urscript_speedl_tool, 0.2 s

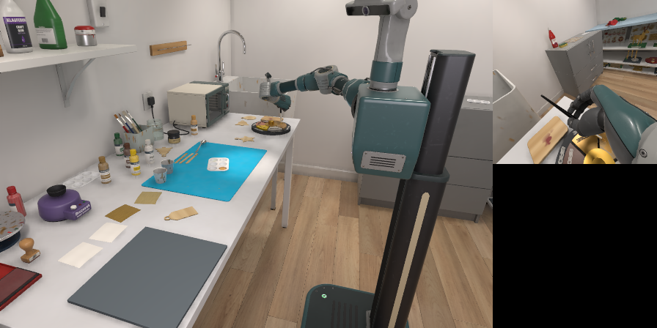R 190 440 1740, -6 64 77, 100 0 8, 4, tips 15 37 124, 24 56 125, 6 56 125, -10 43 56, -22 42 51. Base. Camera 554, 0 41 91, 100 -1 0

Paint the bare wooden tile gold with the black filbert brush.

speedl(in_tool([0.031, -0.002, 0.040, 0.00, 0.00, 0.00]), a=5)
rq_move(255)
set_thumb([0.000, 0.000, 0.000])
set_index([0.000, 0.000, 0.000])
set_middle([0.000, 0.000, 0.000])
set_ring([0.000, 0.000, 0.000])
set_little([0.000, 0.000, 0.000])
set_base([0.000, 0.000, 0.00])
